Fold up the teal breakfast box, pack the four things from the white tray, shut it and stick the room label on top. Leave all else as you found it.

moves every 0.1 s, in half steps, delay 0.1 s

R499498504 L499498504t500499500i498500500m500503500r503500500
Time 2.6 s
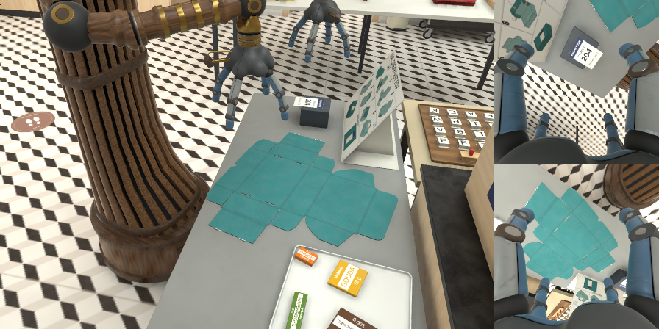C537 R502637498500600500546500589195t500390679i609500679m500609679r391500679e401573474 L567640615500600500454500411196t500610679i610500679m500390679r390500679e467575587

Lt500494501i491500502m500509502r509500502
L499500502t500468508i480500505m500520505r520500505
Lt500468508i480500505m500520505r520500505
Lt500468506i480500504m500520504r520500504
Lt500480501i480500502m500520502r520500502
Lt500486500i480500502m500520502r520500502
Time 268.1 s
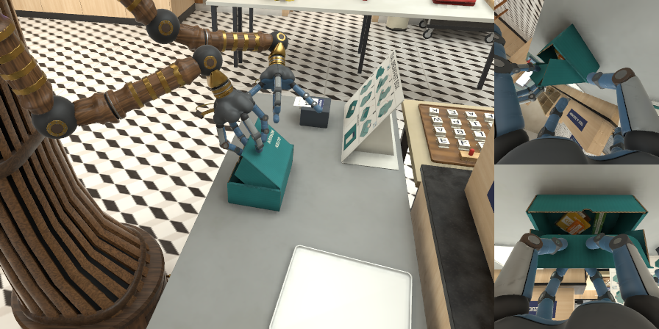C537 R504670498543590490578469554056t500462678i539500679m499538679r462500679e379628466 L526673550498559419501581559061t500541679i646500657m500460679r354500658e431606575

Ri495504498
hold
Rm504498499
R497504497499500498500m504498500 L498498501500498500500
R488518499497502487500r503497500 L500500515502488501500
R479534501494502476500 L502500532502476501500
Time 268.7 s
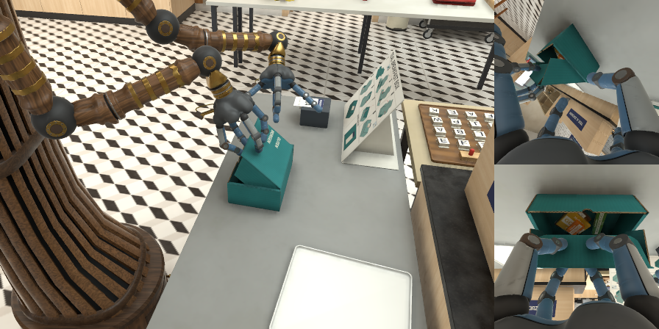C537 R503671498546588489577466554056t500462678i538500679m500538679r462500679e377629464 L526673552501559419499581559061t500541679i646500657m500460679r354500658e429608575

R475540501495500474500i495504499r502498500 L503500544502468501500
R477538502496500476500i494503499 L504502553502462501500
R483536502496500482500 L507504558502456501500
R487530501499500496500 L508506562503452503500
R494512498507502529500m502497499 L507506564503452503500
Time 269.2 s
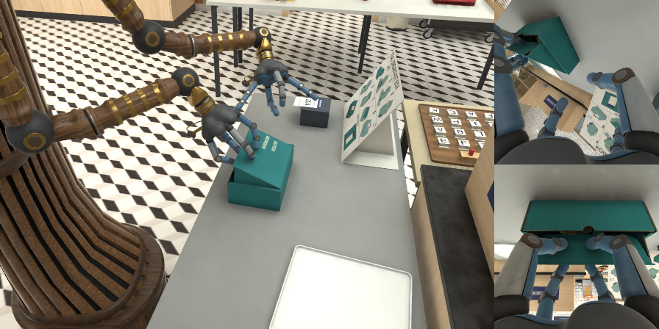C537 R499680499561578485570456556057t500462678i538501679m501539680r463500679e368631454 L529674567529562427475579556061t500541679i646500657m500460679r354500658e415617574

R499496498513502558500 L507504566504452501500
R504490499517500567500m501496498e588472603 L507504564504452501500
R504492499516500562500t500501500i494503497m502495498 L507506564502452501500
R500500500513500551500m502494498r502497499 L508504562502452501500
R501508498510500538500 L508502562504452501500
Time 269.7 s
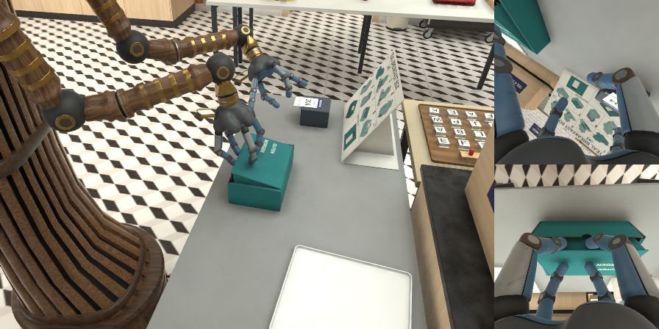C537 R498680499514599496585490552056t500461679i537500679m501537678r461500679e388624474 L533676587557564448450577541061t500541679i646500657m500460679r354500658e402623572

R499514498507500527500t500502500m502497499r503497499 L507502558504452501500
R497516497504500516500i497502499m500501500 L506504555504456501500
R496516499502500507500i498501499m499503501 L507502550504460501500
R496516499t500499500i501500500m498503501r501500500 L507502541504466501500
R496512501i504498501 L506502533504474499500
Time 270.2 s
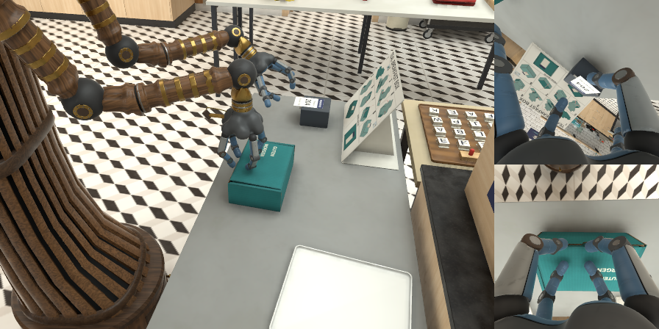C537 R497685499500600500585500552054t500463679i533503677m501536678r464498678e395621478 L536677603571567476437575520061t500541679i646500657m500460679r354500658e394626571

Ri504498502m499502501r500501500 L503500526504480499500
Rm499502501 L501498513502488501500
R499500498i502499501r499501500 L498498499
Rm500502501
Rm500503501r498501501
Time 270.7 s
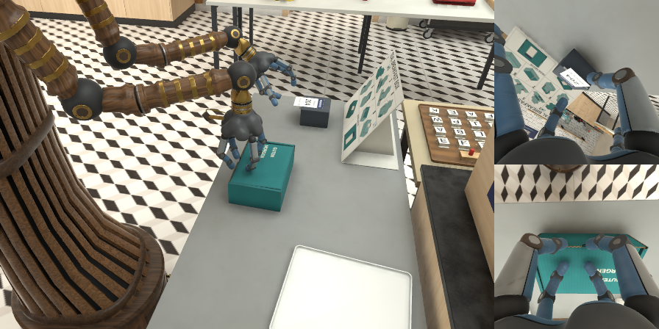C537 R497686500500600500585500552055t500462679i537500679m500536678r464499678e394621478 L537678607572567483435574515061t500541679i646500657m500460679r354500658e393626570

R499492496t500504500i497500500m500498501r502501501 L501502498t500497500m500504500e512498493
R504466493502494499500t500505500i495500500m500496501r504501501 L507514498t500495500m500506500
R514444485505484497500t500505500 L516526496t500495500
R529446469510464492500t500505500i495500500m500494500r506500500 L519534499500498500500t500495500m500506500
R544460454515446490500t500505500i495500500m500494500r506500500 L523534498t500495500m500506500
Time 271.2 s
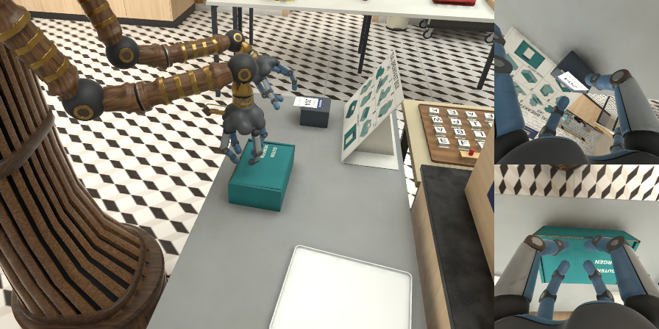C537 R501676496503600505577494564046t500468679i533500679m500533679r467500679e396621476 L540683607573567483435574514050t500535679i646500657m500466679r354500658e397625569

R550474447518440488500t500505500i495500500m500494500r506500500 L528530495t500495500m500506500
R554484446518438486500t500505500i495500500m500493500r506500500e538488483 L533522492t500495500m500506500
R554490446519438484500t500505500i494500500m500493499r506500499e544484483 L531514494t500495500m500506500
R551492448519438484500t500505500i494500500m500493499r506500499e551480479 L527504493t500495500m500506500
R551490448517438484500t500505500i494500500m500493500r506500500 L521498493t500495500m500506499
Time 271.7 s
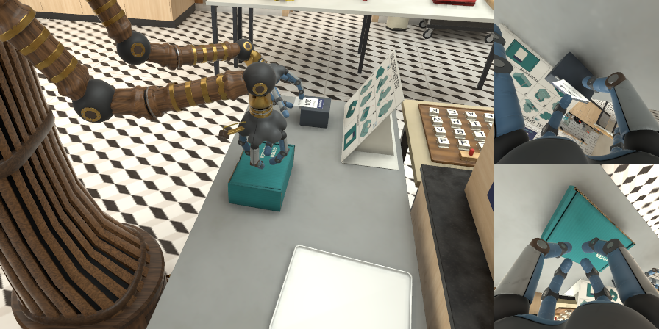C537 R516672483507597525526474593028t500476679i525500679m500523679r476500679e407618470 L549689606573567484435574514034t500527679i646500657m500474679r354500658e407621570

R551492448517440484500t500505500i494500500m500495500r505500500 L512496495t500495500m500506499
R549492449516442486500t500505500i494500500m500494500r505500500 L505496497t500495500m500506500
R546492452516444486500t500505500i494500500m500494500r506500500 L501496498t500495500m500505500
R540492461514454487500t500505500i494500500m500494500r505500500 Lt500495500m500505500
R529492470509466490500t500505500i494500500m500494500r506500500 Lt500495500m500506500
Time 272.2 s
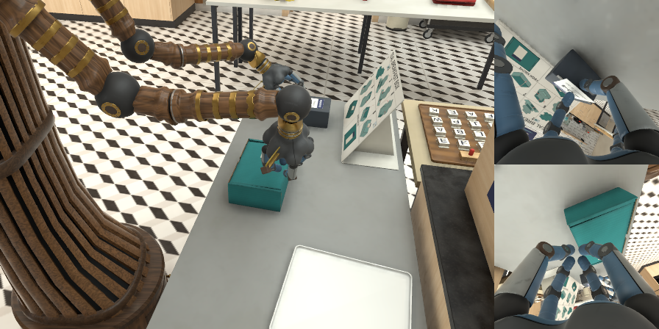C537 R530670471500591542471459587012t500483679i517500680m500515680r483500679e426608461 L551689605573567484435574514018t500520679i646500657m500482679r354500658e409620570

R512494485504484495500t500506499i493500499m500493499r506500499 Lt500495500m500505500
R499496496501496498500t500506500i493500499m500493499r506500500 Lt500495500m500506500
R496498501t500505500i493500499m500494499r506500500 Lt500495500m500506500
Rt500505500i493500499r507500499 Lt500495500m500506500
Rt500503498i494500497m500494497r505500497 Lt500495500m500501499
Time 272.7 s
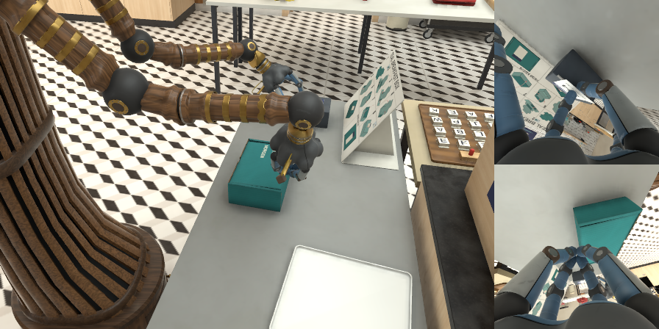C537 R531670469499590544464459584003t500488680i512500681m500511681r488500681e429606459 L551689605573567484435574514006t500513679i646500657m500487681r354500658e409621570

Rt500506497i491500495m500490495r509500495 Lt500494499
Rt500507497i490500495r509500495 Lt500498499m500506497
Lt500497498i497500502m500512495r502500502
Rt500506497 Lt500496496i493500506m500515493r508500506
Lt500493496i493500506m499514493
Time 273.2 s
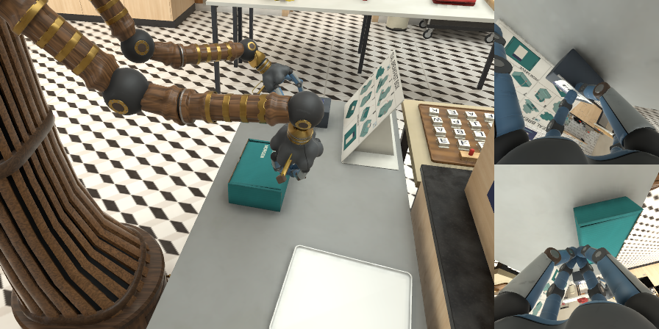C537 R531670469499590544464459584001t500490680i511500681m500510681r488500681e429606459 L552689605573567484435575514000t500510679i643500660m500489680r357500660e409620570

L496496499t500493495i492500506m499514492r508500506
Ri491499495m500491495 L496490499t500493496i492500506m500514492r508500506
L496482499i492500506r508500505
Ri492499495m499491495r509499496 L494472498i492500505r508500505
L494464500i492500505r508500505
